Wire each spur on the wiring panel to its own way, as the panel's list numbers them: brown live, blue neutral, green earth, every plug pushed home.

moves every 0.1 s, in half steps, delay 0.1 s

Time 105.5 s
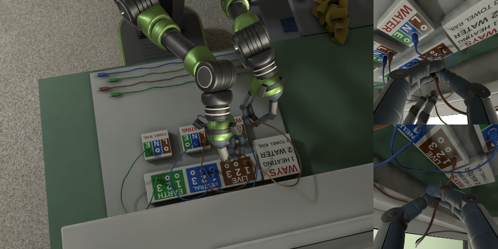C574 R543706288546579459542521588000t500494643i512496641m488511646e474684393 L556712314489578439587477455000t500508644i512503642m488489646e543706437

R509586502t500524486i500488492m500467480 L494562501
R503588503t500519490i500492495m500471483 L497562503
R499580502t500514494i500496498m500475486 L497556503
R499568502t500509497i500499500m500478489 L499548502
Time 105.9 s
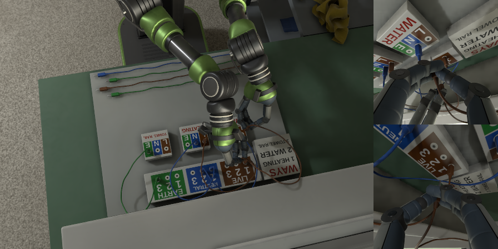C574 R546717288546579460541521589000t500493643i512496641m488511646e473685394 L556721314488578439586477455000t500508644i512503642m488489646e543706439

R497548503t500510496i500498499 L499534502
R497530503 L499520502
hold
L498502500
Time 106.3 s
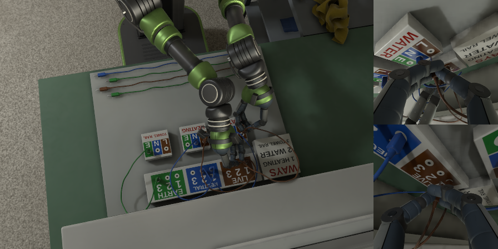C574 R545727288546579460541521589000t500492645i512497642m488511646e473685394 L556728314488578439586477455000t500508644i512503642m488489646e542707441

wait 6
R498496500
hold
hold
hold
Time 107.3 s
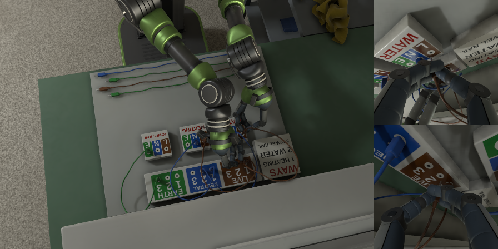C574 R545727288546579460541521589000t500492645i512497642m488511646e473685394 L556728314488578439586477455000t500508644i512503642m488489646e542707441

R496504501 L499502502t500489495m500521489
R494508501 L500506502
R492512502 L500508502
R494512501 L500510502
R496510501 L500508502
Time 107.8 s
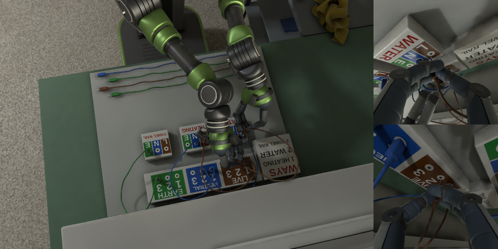C574 R545728288547579460541521589000t500492645i512497642m488511646e473685394 L556729314488578439586477455000t500508644i512503642m488489646e542707441

R499508502 L499508502
R500506502 L498508500
R503506503 L496508501
hold
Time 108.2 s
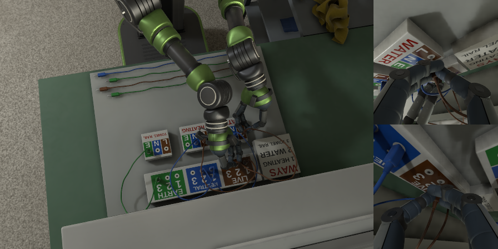C574 R545730288546579459541521589000t500492645i512497642m488511646e473685394 L556730314488578439586477455000t500508644i512503642m488489646e542707441

hold
R500504502t500516492i500494496m500476486 L498502500t500485493i500506496m500524487
Rt500520490i500492495m500473485 Lt500481490i500509494m500526485
Rt500523487i500489493m500471482 Lt500477488i500511493m500529483
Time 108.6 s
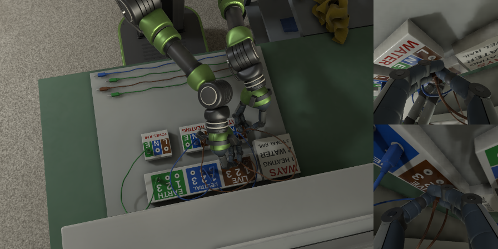C574 R545731288546579459541522589000t500492644i512496642m488510646e473685394 L556731314488578438586477455000t500508644i512503642m488489646e542707441

Rt500526484i500487491m500468480 Lt500474485i500513492m500531481
Rt500530480i500484489m500465477 L498502500t500470480i500517489m500535477
R500506502m500464476 L498506500i500516489
R500510502t500529481 L498510499t500471481m500536476
